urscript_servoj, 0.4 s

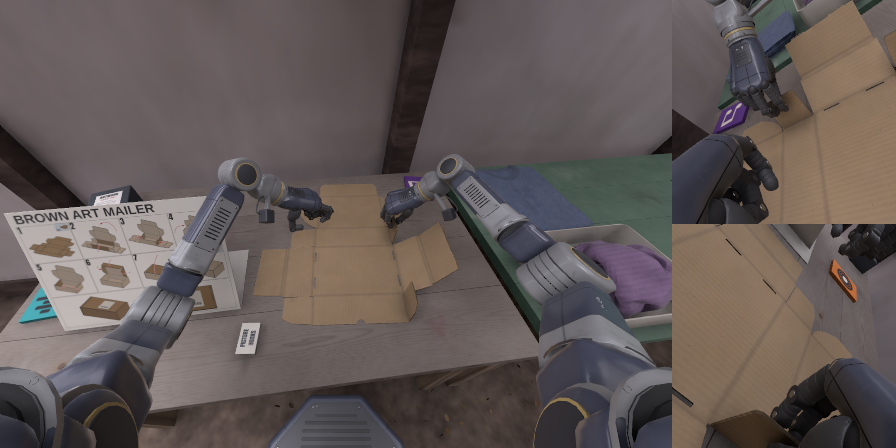R joints 31 69 -71 46 98 -75 -89, 619 -178 60, 17 0 -99, -3 100 0, 0, tips 15 40 124, 24 52 124, 4 52 125, -10 40 61, -21 40 55. L joints 26 51 -46 79 67 -82 -41, 546 64 128, 4 -10 -99, -33 94 -11, 29, tips 16 -17 107, 16 -77 108, 6 -43 74, -10 -40 66, -21 -39 60. Torso joints 562. Base. Head 0 48. Camera 113 0 621, 67 0 -75, 0 -100 0
servoj([0.5426, 1.2021, -1.2333, 0.8002, 1.7073, -1.3049, -1.5534]) # right
rq_move(255) # right
set_thumb([0.015, 0.040, 0.124]) # right
set_index([0.024, 0.052, 0.124]) # right
set_middle([0.004, 0.052, 0.125]) # right
set_ring([-0.010, 0.040, 0.061]) # right
set_little([-0.021, 0.040, 0.055]) # right
servoj([0.4492, 0.8921, -0.7989, 1.3851, 1.1740, -1.4369, -0.7130]) # left
rq_move(179) # left
set_thumb([0.016, -0.017, 0.107]) # left
set_index([0.016, -0.077, 0.108]) # left
set_middle([0.006, -0.043, 0.074]) # left
set_ring([-0.010, -0.040, 0.066]) # left
set_little([-0.021, -0.039, 0.060]) # left
set_torso([0.562])
set_base([0.000, 0.000, 0.0000])
set_head([0.0004, 0.8385])

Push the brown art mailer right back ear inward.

servoj([0.5597, 1.1985, -1.2325, 0.8124, 1.7068, -1.3177, -1.5635]) # right
set_thumb([0.019, 0.069, 0.109]) # right
set_index([0.021, 0.041, 0.119]) # right
set_middle([0.005, 0.038, 0.117]) # right
set_ring([-0.010, 0.041, 0.057]) # right
set_little([-0.021, 0.041, 0.052]) # right
set_index([0.016, -0.077, 0.107]) # left
set_middle([0.006, -0.043, 0.075]) # left
set_base([0.000, 0.000, 0.0002])
set_head([-0.0019, 0.8377])
